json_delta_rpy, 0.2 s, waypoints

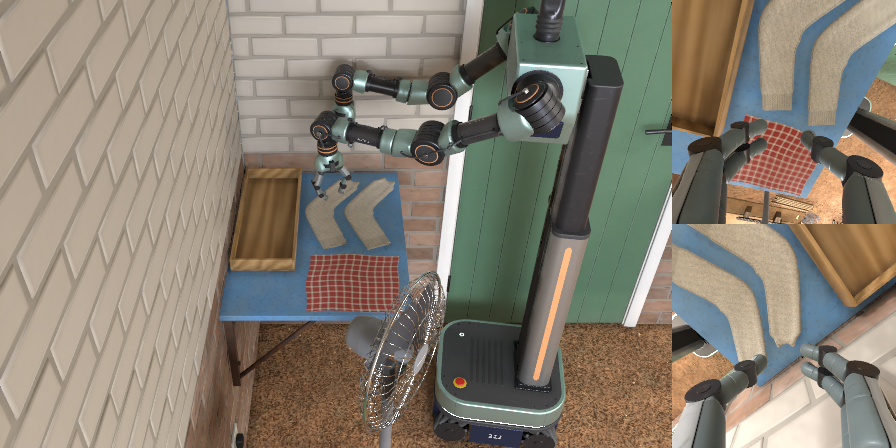R 626 -223 1023, 0 0 -100, 87 -49 0, 36, tips 0 -27 145, 12 26 147, -12 26 147. L 615 71 1023, -8 -2 -100, -89 -45 8, 36, tips 0 27 146, 12 -26 147, -12 -26 147. Base. Camera 306 1819 2322, 13 -77 -63, -99 -16 -1

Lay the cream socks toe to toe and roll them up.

{"right": {"position": {"x": 0.0, "y": 0.3, "z": -19.8}, "rotation": {"roll": 0.1, "pitch": -0.1, "yaw": 0.0}, "grip": 0.29, "thumb": {"thumb_x": 0.0, "thumb_y": 0.5, "thumb_z": -0.2}, "index": {"index_x": 0.0, "index_y": 0.6, "index_z": -0.3}, "middle": {"middle_x": 0.0, "middle_y": 0.6, "middle_z": -0.3}}, "left": {"position": {"x": -0.2, "y": -0.1, "z": -20.2}, "thumb": {"thumb_x": 0.0, "thumb_y": 0.0, "thumb_z": 0.4}, "index": {"index_x": 0.0, "index_y": 0.1, "index_z": -0.7}, "middle": {"middle_x": 0.0, "middle_y": 0.1, "middle_z": -0.7}}, "base": {"forward": 0.1, "left": -0.1, "turn_left": 0.0}}
